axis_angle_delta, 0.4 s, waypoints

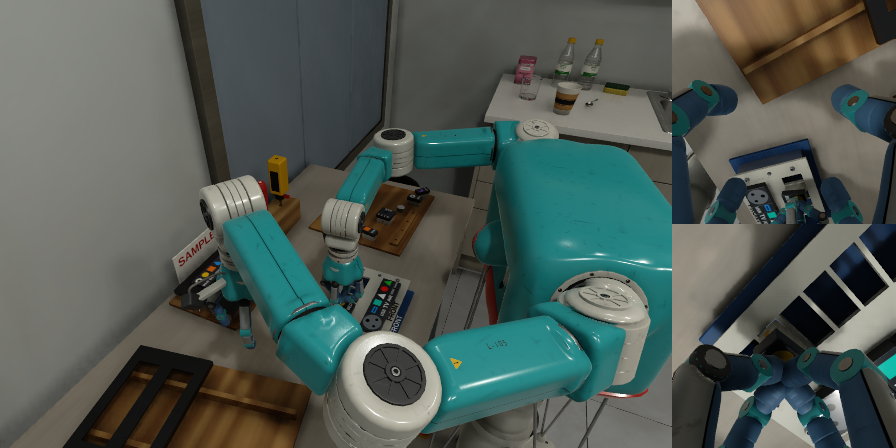R 420 57 93, 1 -1 -100, -98 21 -1, 2, tips 0 -8 118, 6 0 117, 0 7 117, -6 0 116. L 518 275 246, 0 0 -100, 96 26 0, 76, tips 0 45 123, 44 0 123, 0 -45 123, -44 0 123. Base. Camera 291 684 757, 18 -79 -59, -98 -22 0

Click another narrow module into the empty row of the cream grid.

right position: 0.0 0.0 -2.2; rotation: 0.51 -0.44 -0.74 0.4; gripper: 2.1; thumb: 0.0 -0.9 0.5; index: 1.1 0.0 0.7; middle: 0.0 1.0 0.7; ring: -1.1 0.0 0.7
left position: 0.0 0.0 0.0; gripper: 7.7; thumb: 0.0 -0.1 0.0; index: 0.0 0.0 0.0; middle: 0.0 0.0 0.0; ring: 0.0 0.0 0.0
base: 0.0 0.0 0.0
